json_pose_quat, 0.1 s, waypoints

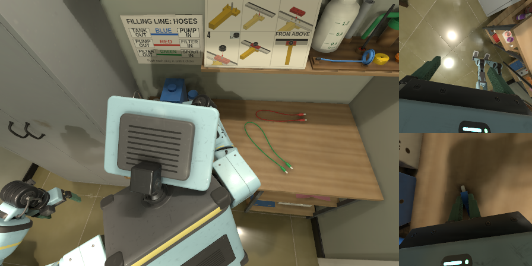R 497 -191 15, -12 -44 -89, -97 25 0, 15. L 327 371 237, 0 0 -100, 0 -100 0, 110. Base. Camera -120 -61 1030, 48 -23 -85, -52 -85 -6
{"right": {"position": [0.497, -0.191, 0.015], "rotation": [0.189, 0.594, -0.769, 0.143], "gripper": 0.015}, "left": {"position": [0.327, 0.371, 0.237], "rotation": [0.000, -1.000, 0.000, 0.000], "gripper": 0.110}, "base": [0.000, 0.000, 0.000]}

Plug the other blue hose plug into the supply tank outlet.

{"right": {"position": [0.497, -0.191, 0.045], "rotation": [0.194, 0.594, -0.767, 0.145], "gripper": 0.000}, "left": {"position": [0.328, 0.370, 0.236]}}
